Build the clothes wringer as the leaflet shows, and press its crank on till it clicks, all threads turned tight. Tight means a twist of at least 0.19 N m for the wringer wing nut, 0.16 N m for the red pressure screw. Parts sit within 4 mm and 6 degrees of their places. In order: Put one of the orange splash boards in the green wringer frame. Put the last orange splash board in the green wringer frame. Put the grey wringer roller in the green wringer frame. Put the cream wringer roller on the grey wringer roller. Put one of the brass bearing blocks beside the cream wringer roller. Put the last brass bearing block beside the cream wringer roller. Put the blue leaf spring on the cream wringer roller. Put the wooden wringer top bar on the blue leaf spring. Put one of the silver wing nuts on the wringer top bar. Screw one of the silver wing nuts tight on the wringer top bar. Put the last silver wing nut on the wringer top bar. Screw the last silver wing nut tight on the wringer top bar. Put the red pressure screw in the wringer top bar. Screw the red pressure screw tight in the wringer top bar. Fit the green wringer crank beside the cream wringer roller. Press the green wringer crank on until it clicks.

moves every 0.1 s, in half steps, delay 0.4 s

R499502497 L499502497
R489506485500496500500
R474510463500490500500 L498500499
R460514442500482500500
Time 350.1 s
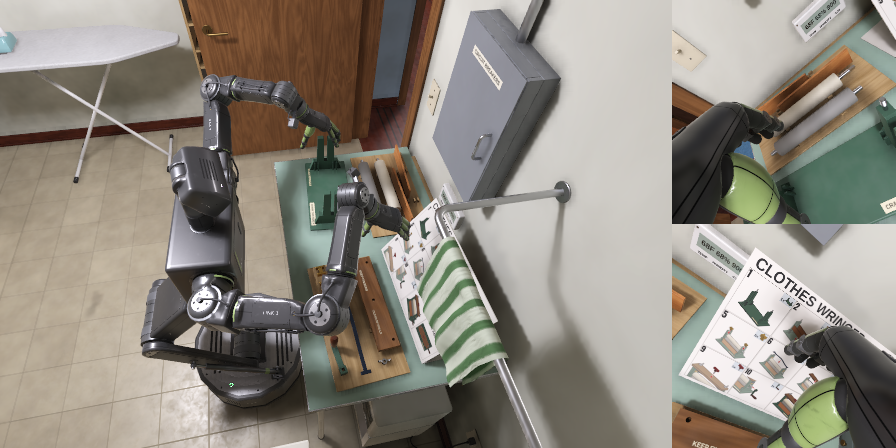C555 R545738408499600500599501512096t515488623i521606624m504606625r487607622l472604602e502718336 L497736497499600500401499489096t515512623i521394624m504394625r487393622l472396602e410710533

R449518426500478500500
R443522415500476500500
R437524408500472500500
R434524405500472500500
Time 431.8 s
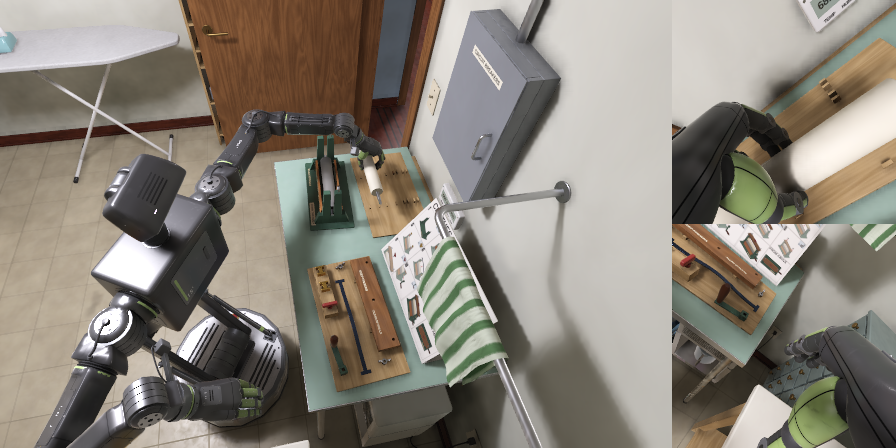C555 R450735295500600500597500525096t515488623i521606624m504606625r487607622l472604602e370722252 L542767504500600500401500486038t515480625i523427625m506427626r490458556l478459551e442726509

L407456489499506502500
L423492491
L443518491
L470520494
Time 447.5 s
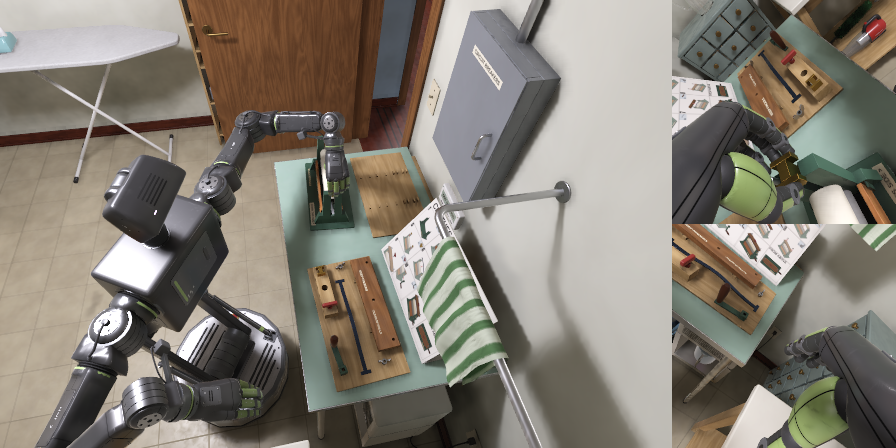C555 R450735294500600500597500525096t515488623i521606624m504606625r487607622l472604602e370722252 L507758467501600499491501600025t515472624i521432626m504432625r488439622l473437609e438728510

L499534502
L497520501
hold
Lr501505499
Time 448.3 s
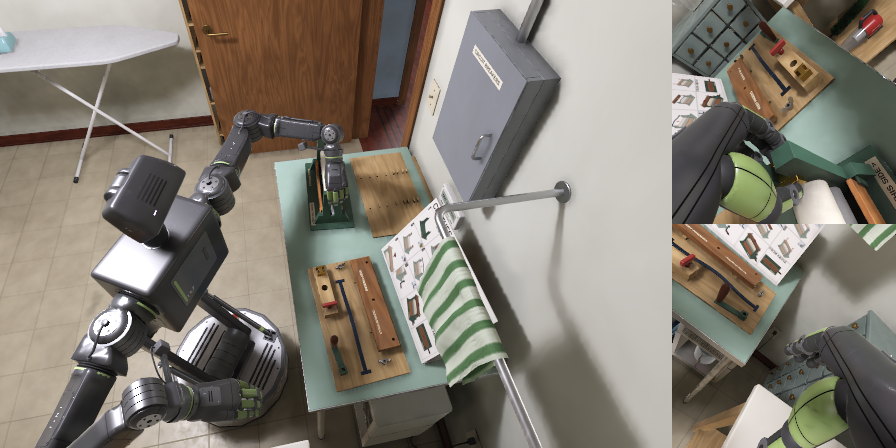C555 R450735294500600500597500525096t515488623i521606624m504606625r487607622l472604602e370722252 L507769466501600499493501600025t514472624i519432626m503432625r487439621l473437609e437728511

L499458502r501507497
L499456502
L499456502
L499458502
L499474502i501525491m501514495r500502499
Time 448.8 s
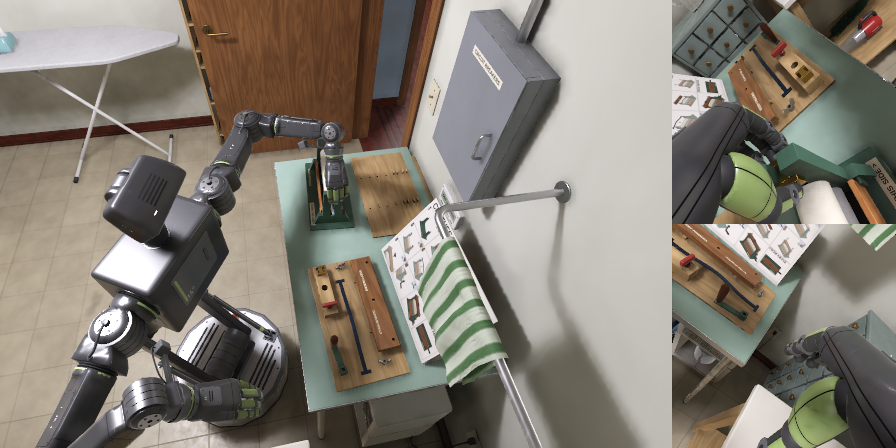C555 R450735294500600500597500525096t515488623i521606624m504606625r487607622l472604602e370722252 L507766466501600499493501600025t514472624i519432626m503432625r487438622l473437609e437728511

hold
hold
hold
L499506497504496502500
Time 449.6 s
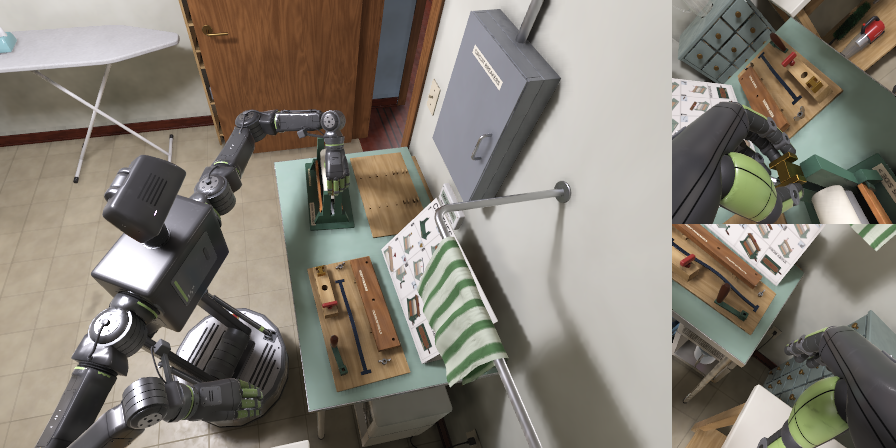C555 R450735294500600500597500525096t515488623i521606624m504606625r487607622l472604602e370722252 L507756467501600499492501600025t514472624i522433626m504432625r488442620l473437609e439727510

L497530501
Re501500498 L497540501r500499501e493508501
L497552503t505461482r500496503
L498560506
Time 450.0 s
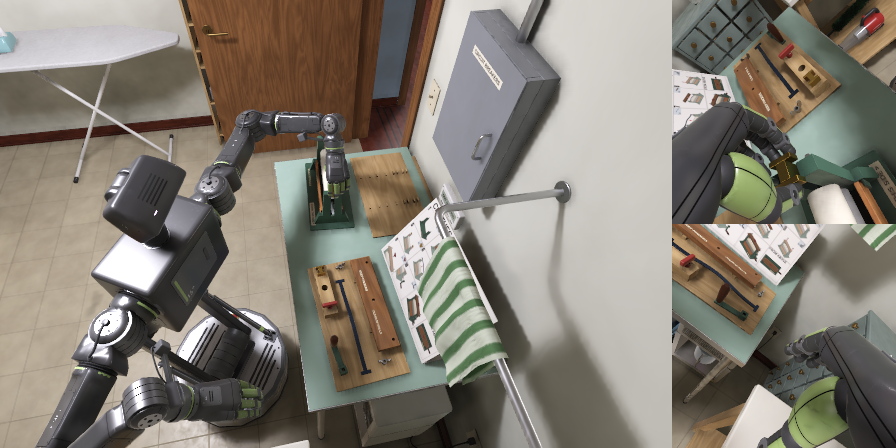C555 R450735294500600500597500525096t515488623i521606624m504606625r487607622l472604602e370722252 L507758466500600504489496599025t514472624i522433626m504432625r488442620l473437609e439727510

L497564507
L496562509i498521492m500510496r499492507
L507504505499500502500r499490509
hold
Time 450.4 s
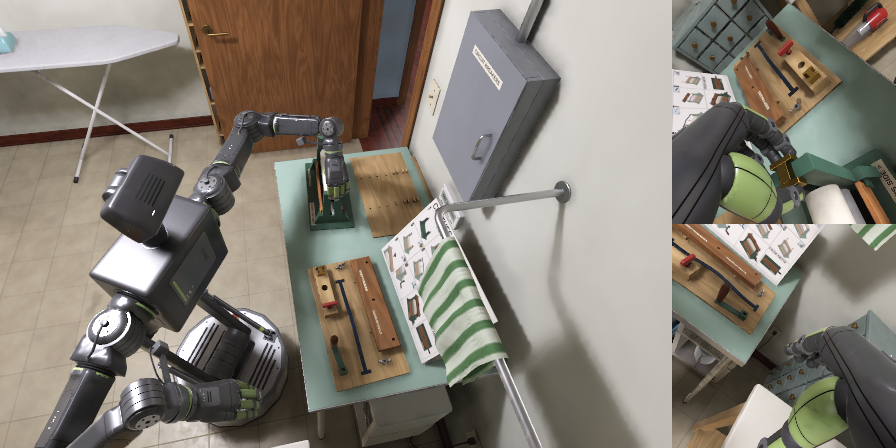C555 R449735294500600500597500525096t515488623i521606624m504606625r487607622l472604602e370722252 L507761465503600503489497599025t514475624i522435625m504434625r488446615l473437609e438728510

Lt505459482i498522491m501511495r500493506
Lt504461483r500497503
hold
L502512501
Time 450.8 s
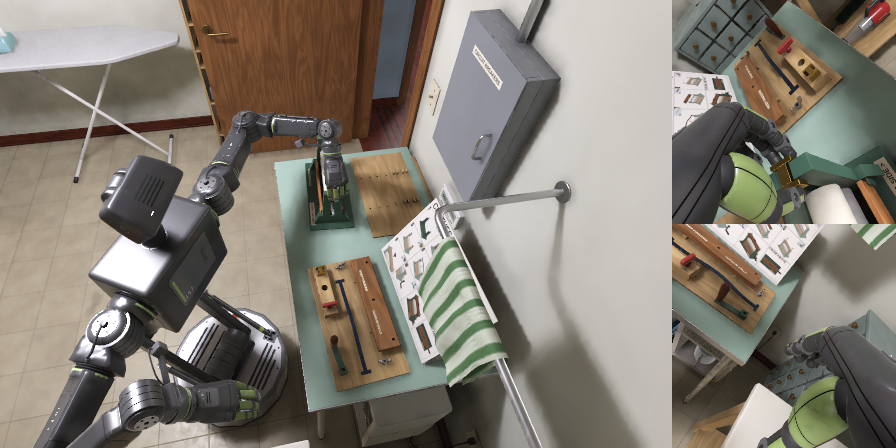C555 R449735294500600500597500525096t515488623i521606624m504606625r487607622l472604602e370722252 L507761466506600504490497599025t514475624i522435626m504434625r488446614l473437609e437728511

L502510501
L502508501r500498503
hold
L500506500m500512496r500499502
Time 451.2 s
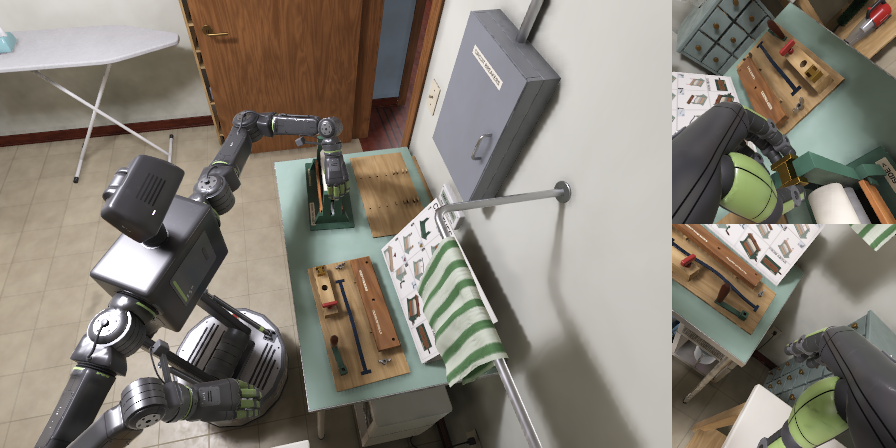C555 R449734294500600500597500525096t515488623i521606624m504606625r487607622l472604602e370722252 L508761466506600502490498599025t515474624i522435626m505434625r488444616l473437609e437728511

L500504500
L500504500r500500501
L500490500
L500472500
L500472500r500498502
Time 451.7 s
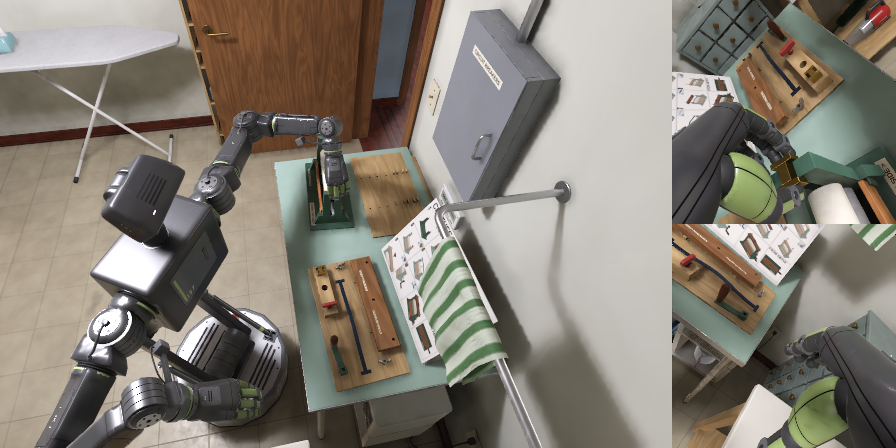C555 R449734294500600500597500525096t515488623i521606624m504606625r487607622l472604602e370722252 L508761466505600503490498599025t515474624i521435626m505433625r488444617l473437609e437728511

L498488499
hold
hold
L498506499502500501500
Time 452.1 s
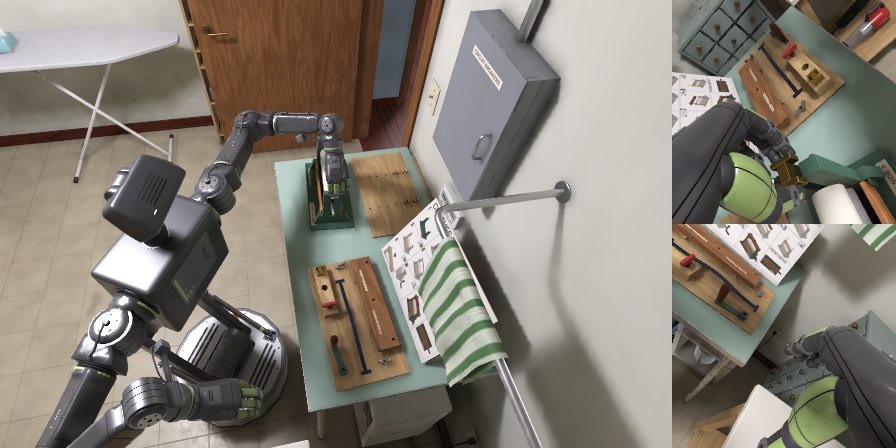C555 R450734294500600500597500525096t515488623i521606624m504606625r487607622l472604602e370722252 L508757466504600503490498599025t514474624i521434626m504433626r488444618l473437609e438728510

L497510501504500500500
L498516499
L498518499
L500524500
L500530500
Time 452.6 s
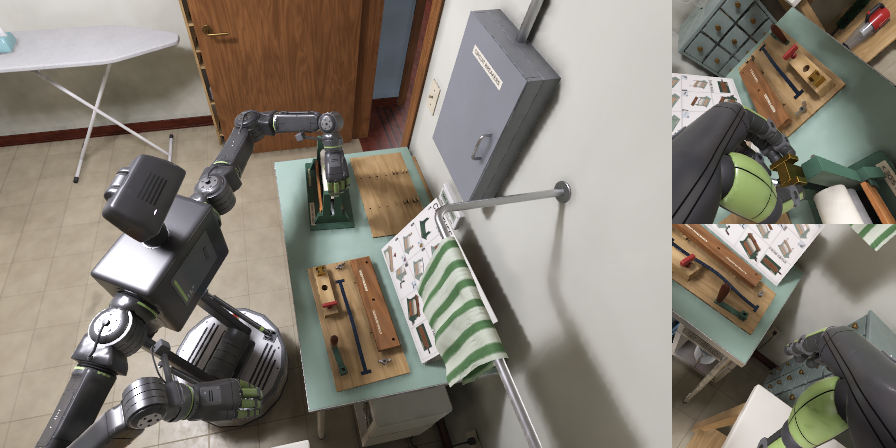C555 R450734294500600500597500525096t515488623i521606624m504606625r487607622l472604602e370722252 L507756466504600503490497599025t514474624i521434626m504433626r488442620l473437609e438728510

L500540500
L498552504m500512495r499497503
L498558504t506459482r499495504
L498562506i499521492r499492507
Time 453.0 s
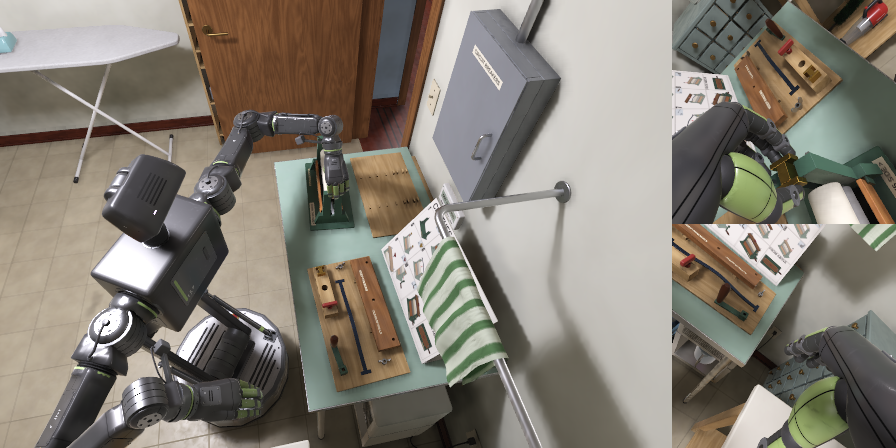C555 R450735294500600500597500525096t515488623i521606624m504606625r487607622l472604602e370722252 L507760466504600504490496599025t514474624i521434626m504433626r488442619l473437609e437728511

L499560508
L507506503499500502500r500489510
L507504503
Lr500491507
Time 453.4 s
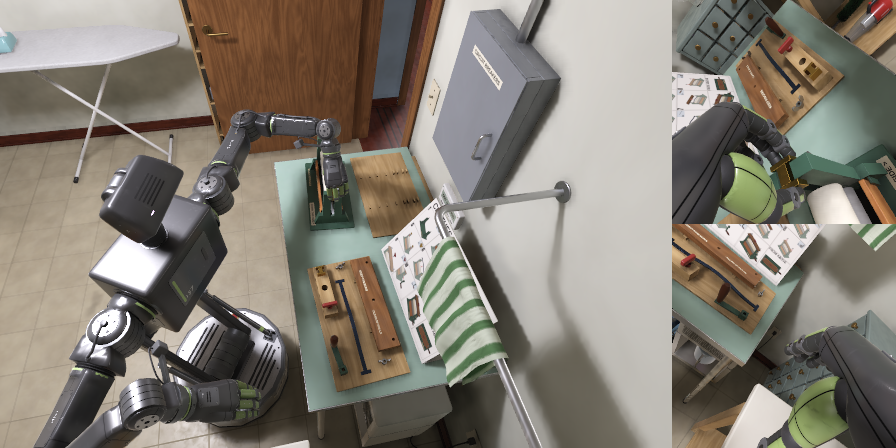C555 R449735294501600500597499525096t515488623i521606624m504606625r487607622l472604602e370722252 L507762465509600504490497599025t514476624i521437625m504435625r488447612l473437609e436727511

L504514500
hold
hold
L504510502
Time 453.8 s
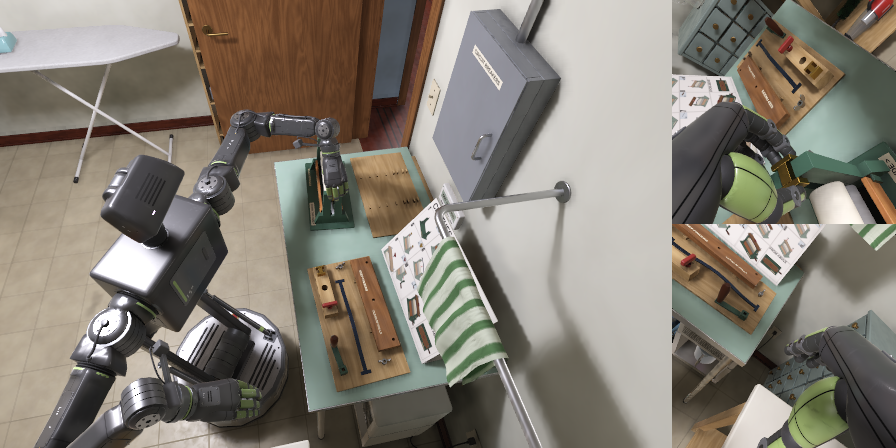C555 R449735295500600500597500525096t515488623i521606624m504606625r487607622l472604602e370722252 L508762465511599503491498600025t515475624i522435626m504435625r489446615l473437609e435728511

hold
L502508501
Lt504460482r499494505
L500506500
L500504500
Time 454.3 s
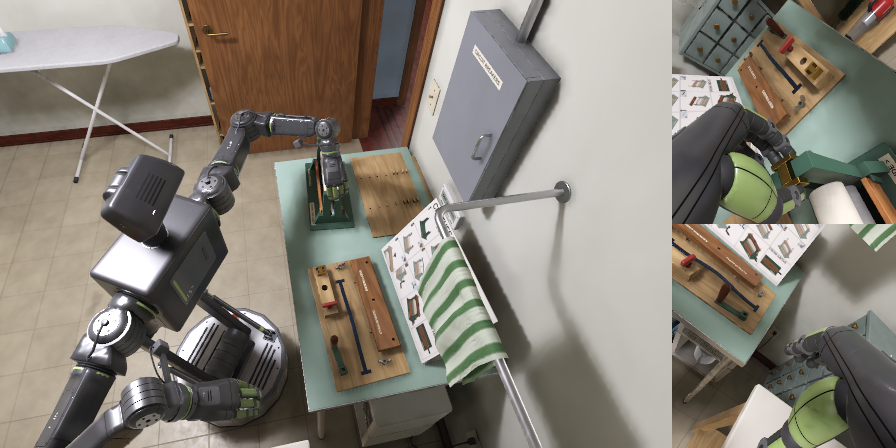C555 R449734294500600500597500525096t515488623i521606624m504606625r487607622l472604602e370722252 L508761466510599503490498600025t515475624i522435626m504434625r489445615l473437609e435728511

L500504500i499523491r500496504
L500504500
L500496500r500498502
L500478500
L500470500t505461483i497523491r500501500
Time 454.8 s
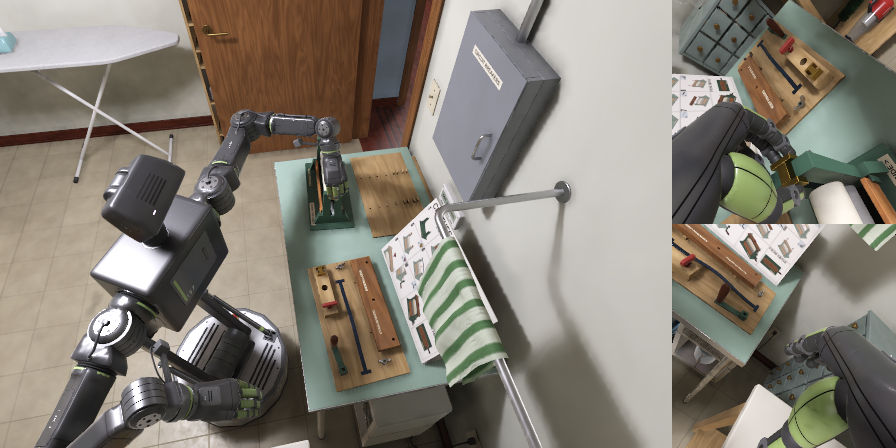C555 R449734294500600500597500525096t515488623i521606624m504606625r487607622l472604602e370722252 L507761466510599503490498599025t515474624i521434626m504433625r488445617l473437609e435728511

L501480498r500500501
hold
hold
L500502500t506461483r500501500
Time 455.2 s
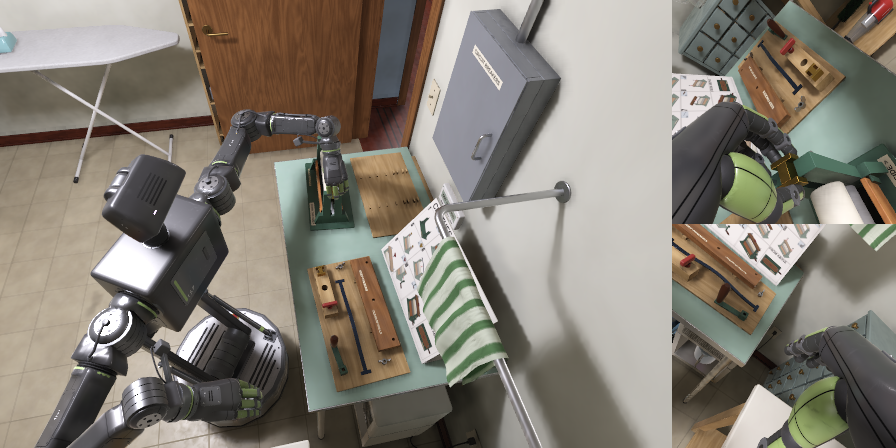C555 R450735294500600500597500525096t515488623i521606624m504606625r487607622l472604602e370722252 L507759466509600503490497599025t515474624i523434626m504433625r488443619l473437609e435727511

hold
L497502501502498501500
hold
hold
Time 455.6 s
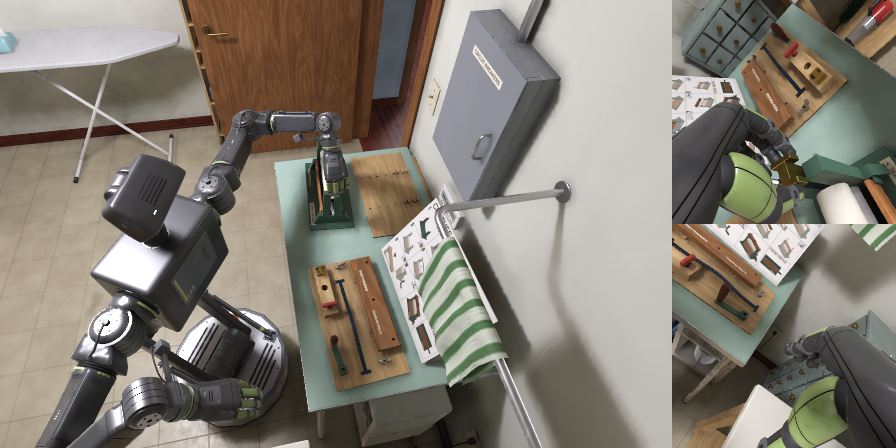C555 R450734294500600500597500525096t515488623i521606624m504606625r487607622l472604602e370722252 L507756466509600503490497599025t515474624i522434626m504433625r488443620l473437609e436727511

hold
hold
L498504499
hold
L497502501
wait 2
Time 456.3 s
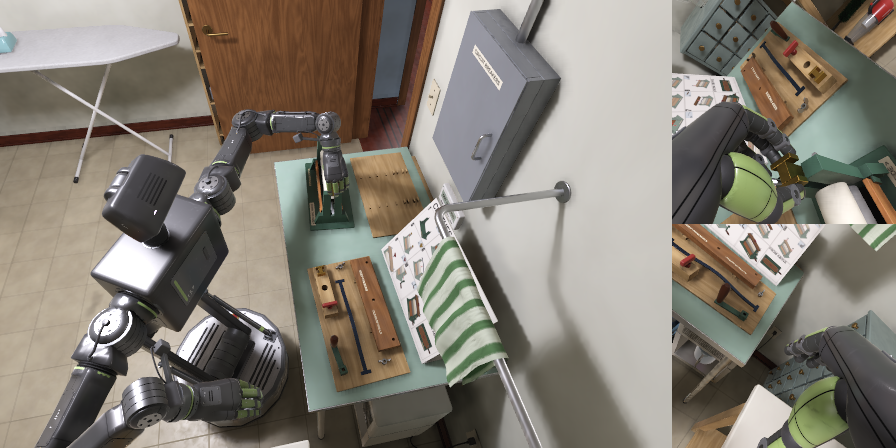C555 R450735294500600500597500525096t515488623i521606624m504606625r487607622l472604602e370722252 L507756466508600504489497599025t516473624i522434626m504433625r488444620l473437609e436727511

L498508499500502504500
L500516500501504509500
L500524500
L498528499
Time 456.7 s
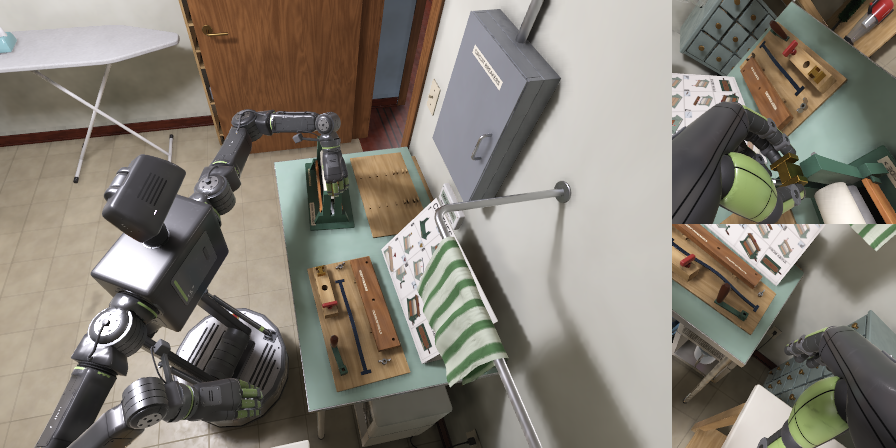C555 R450735294500600500597500525096t515488623i521606624m504606625r487607622l472604602e370722252 L507756466508600504489497599025t515473624i522434626m504433625r488443620l473437609e436727511

L498536499
L497550503
L498560504t505460482i498522491r499497503
L498562506r499493505
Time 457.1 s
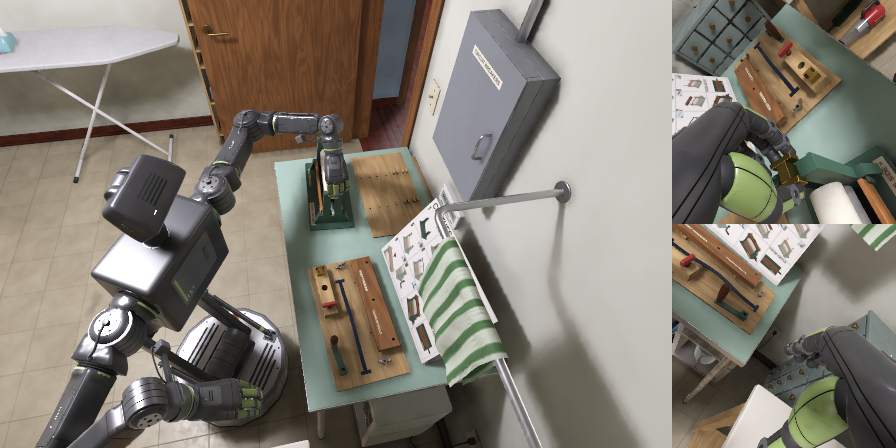C555 R450735294500600500597500525096t515488623i521606624m504606625r487607622l472604602e370722252 L507758466505600504491496600025t515473624i522434626m504433625r488443620l473437609e437727511

L505504504500500500500
L505504504r499488510
Lr500493506
hold
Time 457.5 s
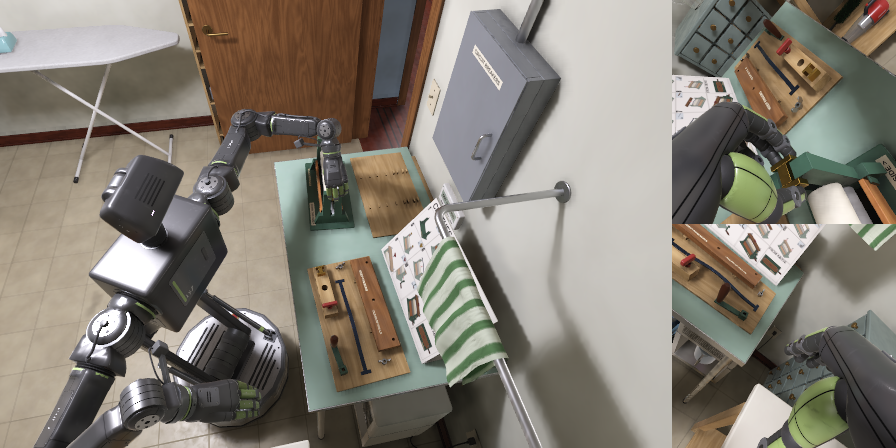C555 R449735294501600500597500525096t515488623i521606624m504606625r487607622l472604602e370722252 L507762465509600504492497600025t515476624i521436625m504436625r489449612l473437609e436727511

hold
L504514500
hold
L504510502
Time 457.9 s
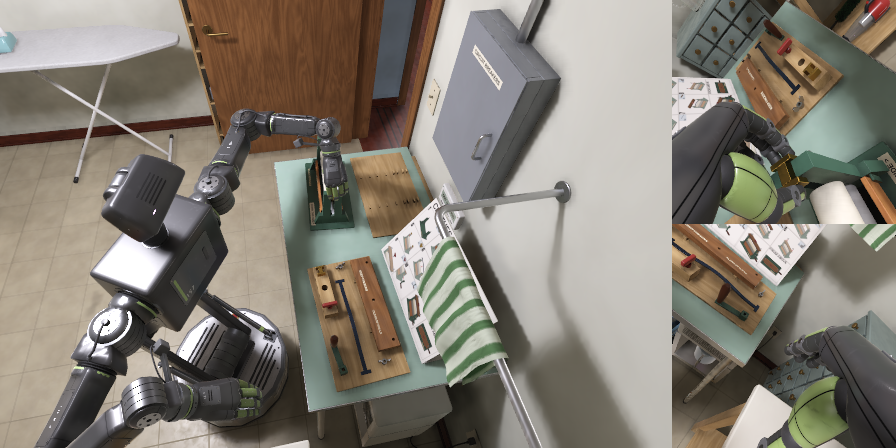C555 R449735295500600500597500525096t515488623i521606624m504606625r487607622l472604602e370722252 L508761466510599503492497600025t516475624i520435625m504434625r488446616l473437609e435727511

L502510501
L502508501
L502506501
L500504500
L500504500
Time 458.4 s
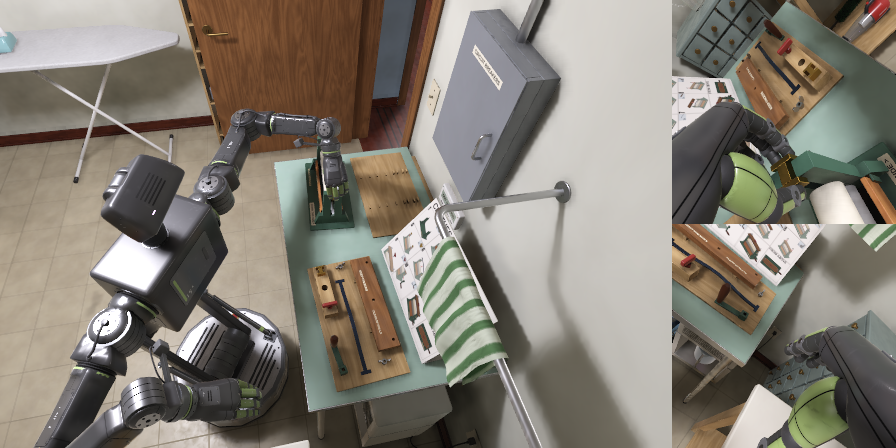C555 R449734294500600500597500525096t515488623i521606624m504606625r487607622l472604602e370722252 L508761466510599503492497600025t516475624i520435625m504434625r488446616l473437609e435727511

L500504500
L501500498r500497503
L501496498t502470489i500518494m500509496r500498502
L501494498t501489498i500506499m500503499r500499500
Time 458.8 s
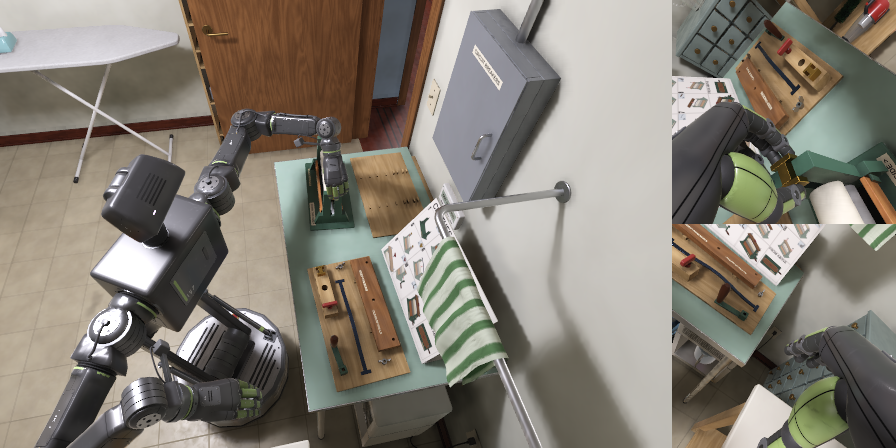C555 R449734294500600500597500525096t515488623i521606624m504606625r487607622l472604602e370722252 L508761466509600503492497600025t516474624i520434625m504434625r488445617l473437609e435727511

L501492498t500499500i500501500m500501500r500501498
Lt500499500
L500498500
Lt500492499i500503499r499494505
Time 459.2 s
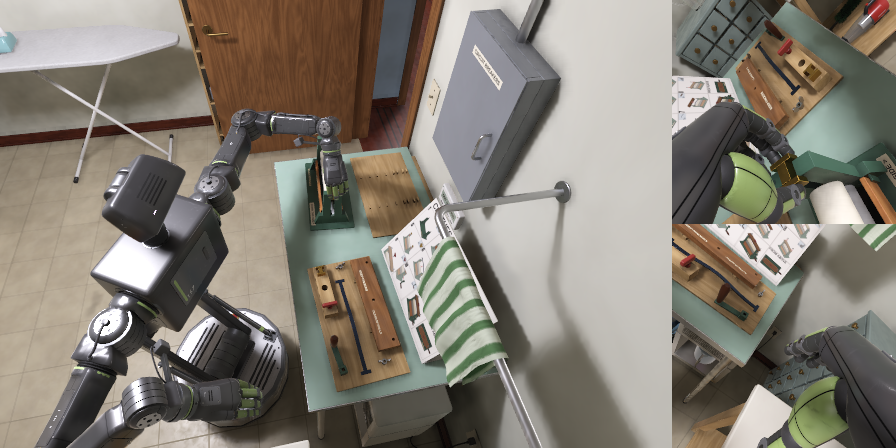C555 R449734294500600500597500525096t515488623i521606624m504606625r487607622l472604602e370722252 L507760466509600504492497600025t516474624i520434625m504434625r488444618l473437609e436727511

Lt501479495i500510497m501505498
Lt503465488i500517495m501509497
Lt504457481i499523492m501513495r500499501
Lt504460483i499522492
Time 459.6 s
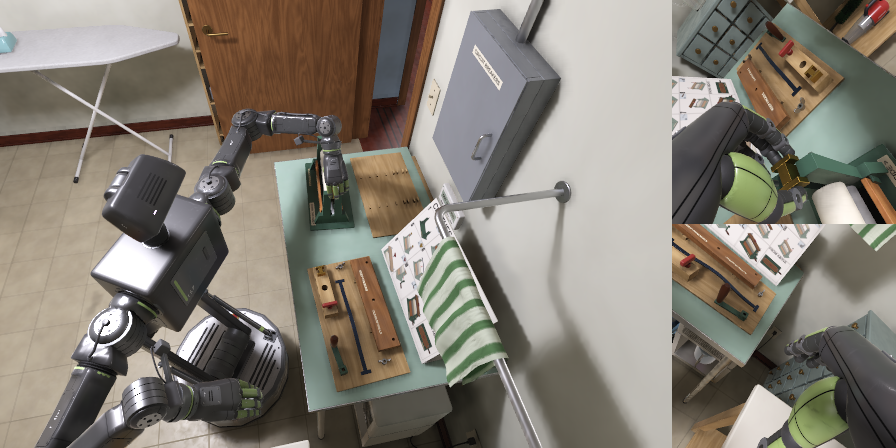C555 R450734294500600500597500525096t515488623i521606624m504606625r487607622l472604602e370722252 L508759466508600504492497600028t516477625i521433626m504433626r488445617l473437609e436727511

Lt504465486i499521493m500512495r500501500
L499504497501500498500t503472490i500516495m500510496
L498512499500500496500t502477492i499514496m500508497
L496520498t502482495i499511497m500506498
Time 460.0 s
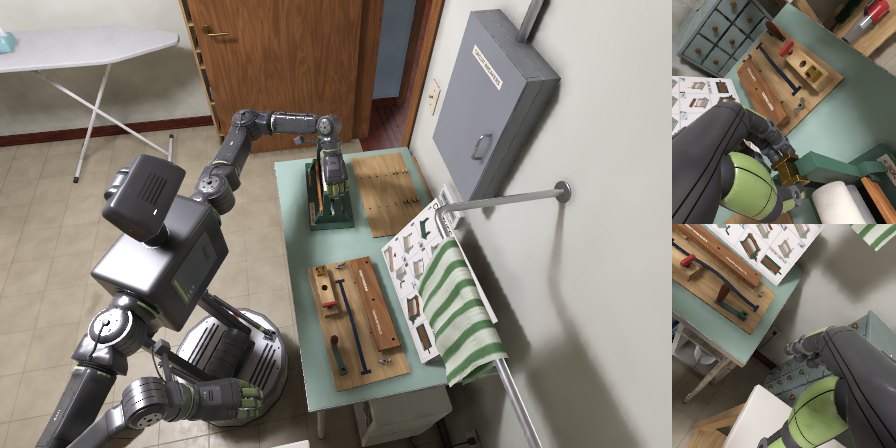C555 R450734295500600500597500525096t515488623i521606624m504606625r487607622l472604602e370722252 L508759466509600504492497600025t516473625i521433626m504433626r488439622l473437609e436727511

L496522498499502497500t501485496i499509498
L497528501i500510498r500502499
L499534502501500498500
L500534500t502482495i500511497m500507497r500503499
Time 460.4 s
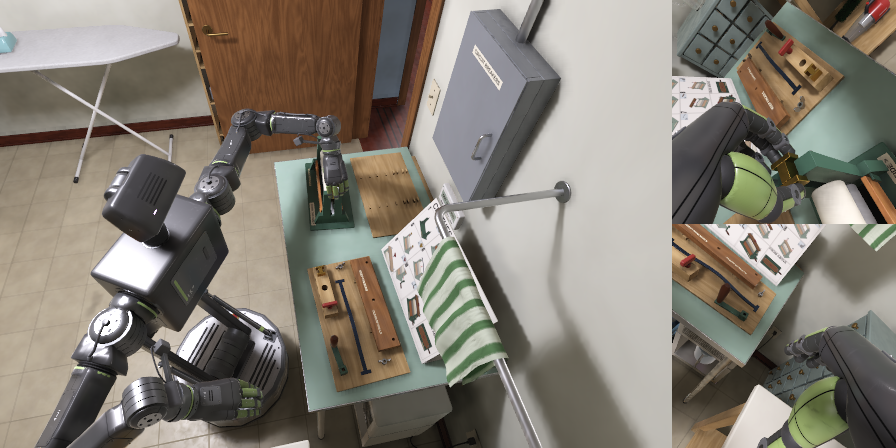C555 R450734295500600500597500525096t515488623i521606624m504606625r487607622l472604602e370722252 L507760466510599504492497600025t516473625i521433626m504432626r488440622l473437609e435727511

L499528502
L499518502t502481495
Lt502479494i499513496
Lt502477493i499514496m501508498
